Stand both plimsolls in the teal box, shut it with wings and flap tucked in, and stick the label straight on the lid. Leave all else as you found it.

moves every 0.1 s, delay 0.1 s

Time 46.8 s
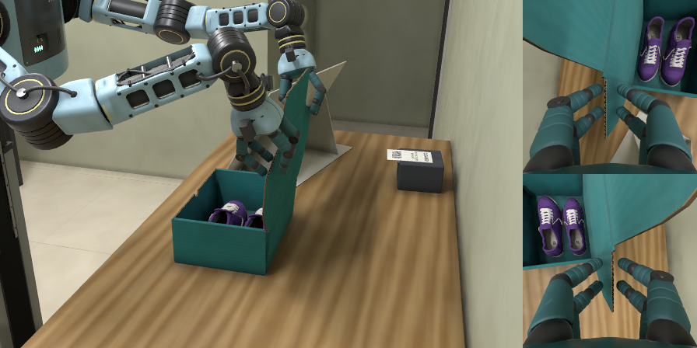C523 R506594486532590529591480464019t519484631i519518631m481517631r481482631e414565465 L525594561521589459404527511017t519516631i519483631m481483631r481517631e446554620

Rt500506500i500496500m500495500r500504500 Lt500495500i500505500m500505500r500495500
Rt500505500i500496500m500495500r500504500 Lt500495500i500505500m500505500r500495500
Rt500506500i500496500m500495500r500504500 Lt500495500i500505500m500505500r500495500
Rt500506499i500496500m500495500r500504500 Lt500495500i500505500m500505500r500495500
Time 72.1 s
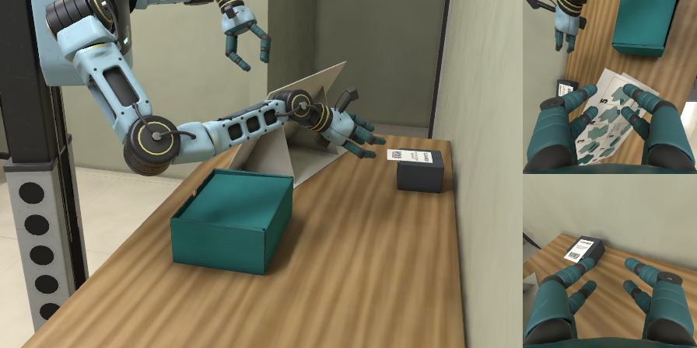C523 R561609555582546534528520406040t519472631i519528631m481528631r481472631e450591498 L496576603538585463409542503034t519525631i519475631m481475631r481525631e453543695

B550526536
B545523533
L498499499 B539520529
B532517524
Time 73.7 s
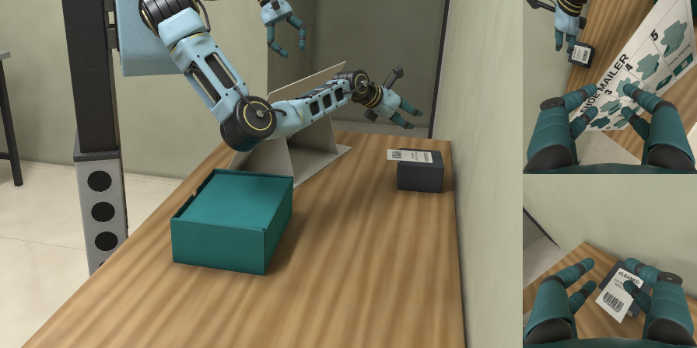C523 R593609604575546547543520412040t519472631i519528631m481528631r481472631e493591529 L522576641543585470410542488034t519525631i519475631m481475631r481525631e464543724

hold
hold
R495502501493497501500t500503499i500496499m500494499r500505499
R492505503486493501500t500514496i500480495m500479494r500521494
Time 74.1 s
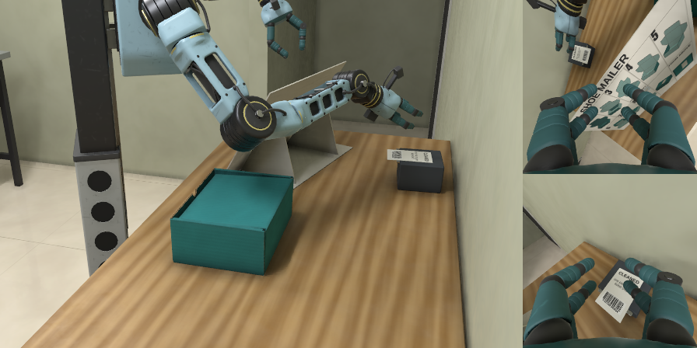C523 R593609604575546547543520412040t519472631i519528631m481528631r481472631e493591529 L522576641543585470410542488034t519525631i519475631m481475631r481525631e464543724

R489507504480491502500t500506499i500491499m500490498r500510498
R488508505478490502500t500516495i500477492m500477491r500524491
R486507505478490503500t500494503i500509503m500510503r500491503
R486507505478489503500t500493502
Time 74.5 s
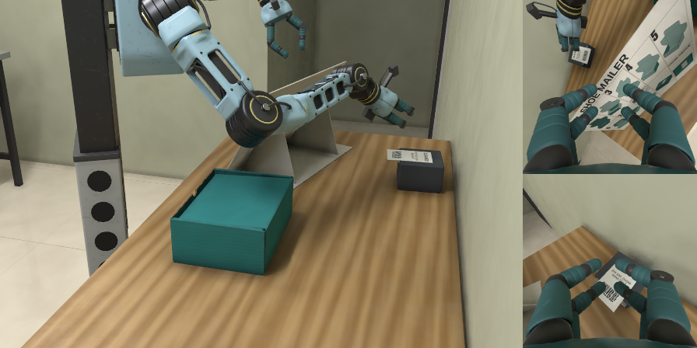C523 R590612605570558543551502414010t519485628i519511627m481510627r481490627e496589529 L522576640543585470410542488034t519525631i519475631m481475631r481525631e464542724

R486506505478489503500
R486506505477489502500
R486506506477490502500i500503500
R486506506478490502500
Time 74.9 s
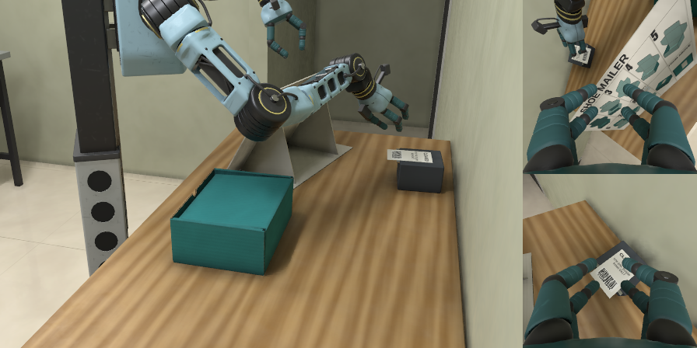C523 R585615607563570534562482423033t519475631i519525631m481524631r481476631e500586530 L522576640543585470410542488034t519525631i519475631m481475631r481525631e464542724

R486507506478490503500
R487507505478490503500e514489514
R487508505478490503500
R488509505478489503500
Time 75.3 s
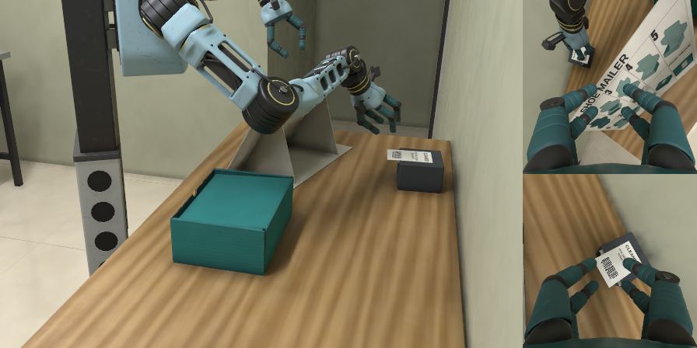C523 R581617609558579522571466438034t519475631i519525631m481525631r481476631e504583534 L522576641544585470410542488034t519525631i519475631m481475631r481525631e464542724

R490511505478489503500
R493512504477490502500
R496514503477490502500
R499514502478490502500
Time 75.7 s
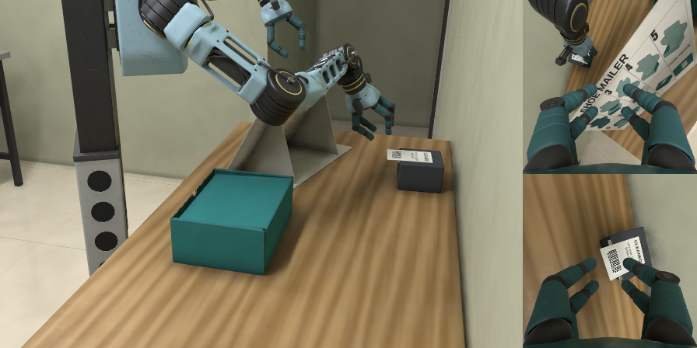C523 R578622610553584508578454457034t519475631i519525631m481525631r481476631e508580540 L522576641543585470410542488034t519525631i519475631m481475631r481525631e464542724

R502514501478490503500
R504513500479490502500
R503509500485493502500
hold
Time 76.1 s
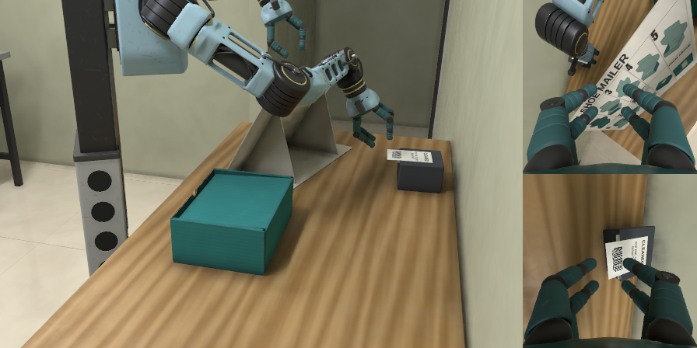C523 R579627610551586492583449479034t519475631i519525631m481525631r481476631e511578548 L522576641543585470410542488034t519525631i519475631m481475631r481525631e464542724

hold
hold
hold
R502508498499500495500
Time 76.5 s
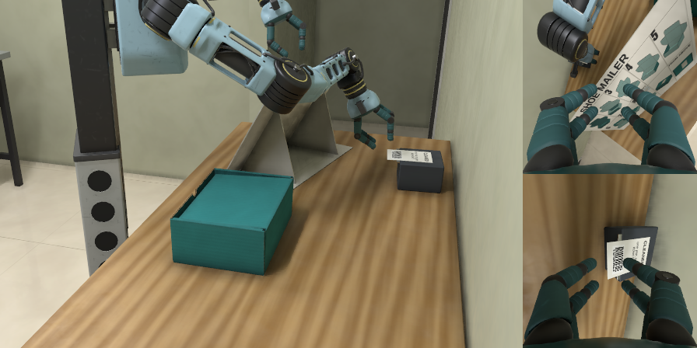C523 R579627610550586490584449483034t519475631i519525631m481525631r481476631e511577551 L522576641543585470410542488034t519525631i519475631m481475631r481525631e464542724

R505517497498500491500
R508523496498500489500
R510522495498499488500
R512517495499499489500
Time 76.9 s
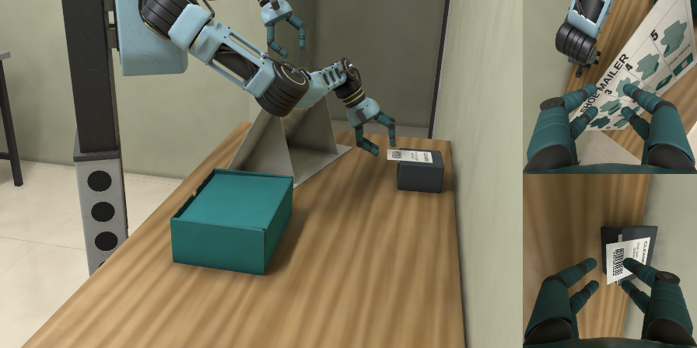C523 R582633609557581488579441484034t519475631i519525631m481525631r481476631e510579551 L522576641543585470410542488034t519525631i519475631m481475631r481525631e464542724

R513512496499499489500
R513506496499500491500
R512502496499500492500t500504500i500495500m500494500r500506500
R509499497499500494500
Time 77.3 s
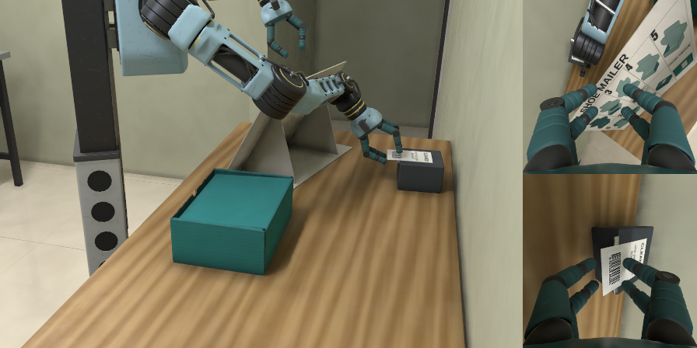C523 R586637608566574487572432485034t519475631i519525631m481525631r481476631e509581552 L522576641543585470410542488034t519525631i519475631m481475631r481525631e464542724

R506498498t500504500
R502497499t500504500i500495500m500494499r500506499
R500497499t500504500i500496500m500494499r500506499
R498497499t500504500i500496500m500494500r500505500
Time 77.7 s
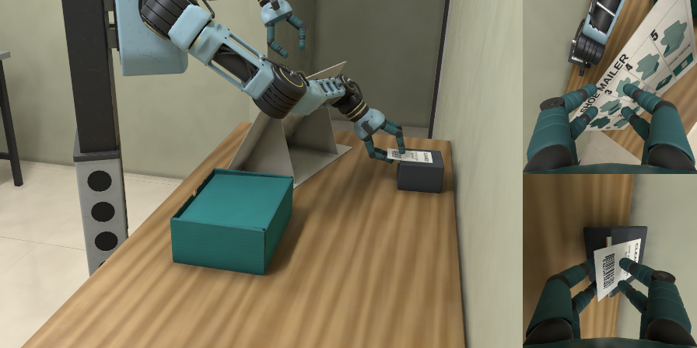C523 R589636608569571486569429486023t519480631i519519631m481518631r481482631e509581553 L522576641543585470410542488034t519525631i519475631m481475631r481525631e464542724

R498497499t500504500i500496500m500495500r500505500e503497500
R498497500t500504500i500496500m500496500r500504500
R498497500t500504500i500496500m500495500r500505500
R498497500t500504500i500496500m500495500r500505500
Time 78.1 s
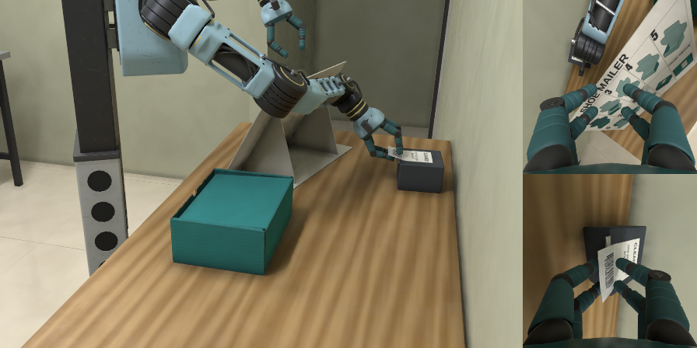C523 R588635608569571486569429486014t519485631i519515631m481512631r481488631e510580552 L522576641543585470410542488034t519525631i519475631m481475631r481525631e464542724

R498497500t500504500i500496500m500495500r500504500
R498497500t500504500i500496500m500495500r500505500
R498496499t500504500i500496500m500495500r500505500
R499494499t500504500i500496500m500499500
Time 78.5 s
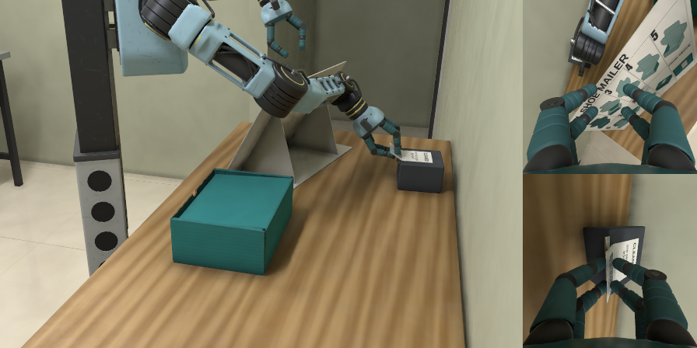C523 R588635608569571486569429486005t519490631i519511631m481508631r481492631e510580552 L522576641543585470410542488034t519525631i519475631m481475631r481525631e464542724

R500491499t500504500i500496500
R502487499i500500501m500497499r500503499
R503483498t500502499i500496498m500492497r500507497
R505481498t500504497i500491495m500487494r500512494
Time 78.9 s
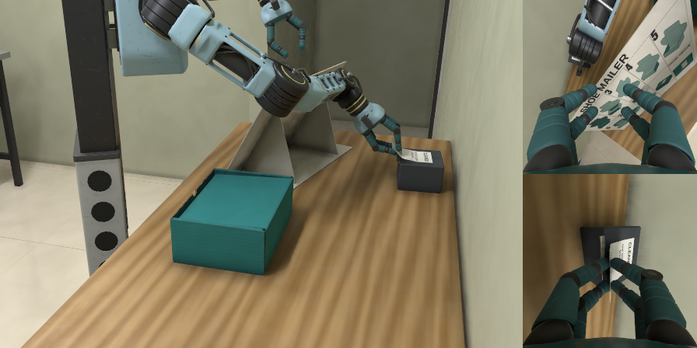C523 R588632608569571486569429486000t519493631i519509631m481508632r481493632e510579551 L522576641543585470410542488034t519525631i519475631m481475631r481525631e464542724

R506479498t500506496i500487493m500484492r500515492
R507478498r500514493
R507476498i500490495m500485493
R506473498
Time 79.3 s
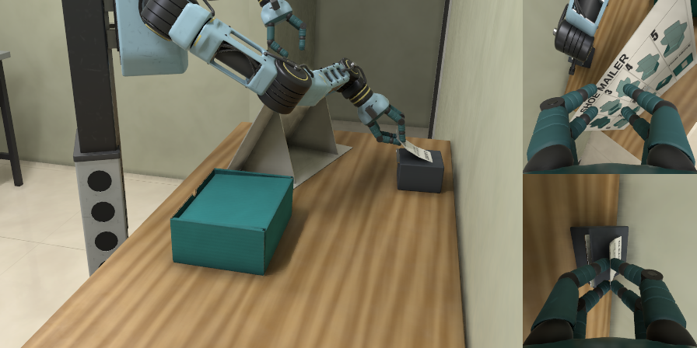C523 R591625607569571486569429486000t519494630i519506630m481506631r481494631e511577550 L522576641543585470410542488034t519525631i519475631m481475631r481525631e464542724

R504469498
R502464499i500491496e508486497
R500462499
R499471499
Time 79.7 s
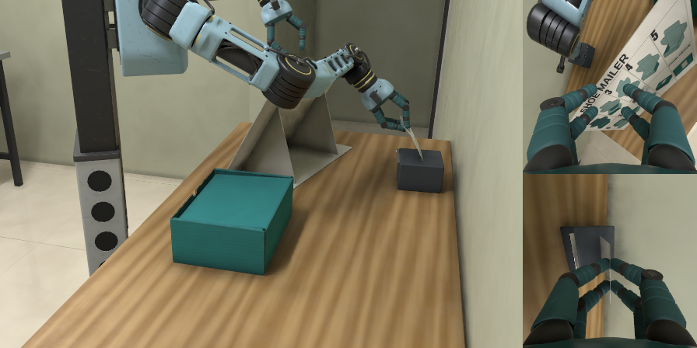C523 R592615607569571487569429486000t519494630i519506630m481506631r481494631e513574549 L522576641543585470410542488034t519525631i519475631m481475631r481525631e464542724

hold
hold
hold
hold
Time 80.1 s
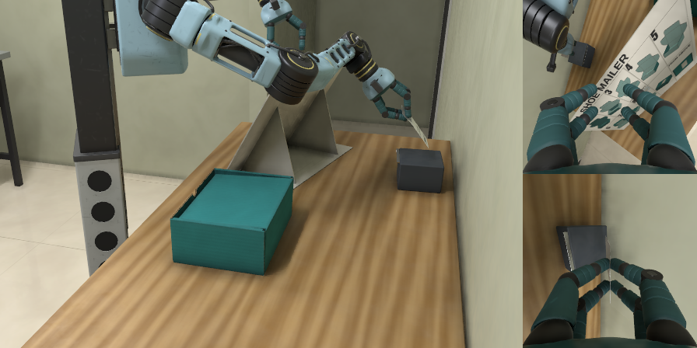C523 R592609607569571487569429486000t519494630i519506630m481506631r481494631e515571548 L522576641543585470410542488034t519525631i519475631m481475631r481525631e464542724

hold
B496497496
B488491489
B479484480
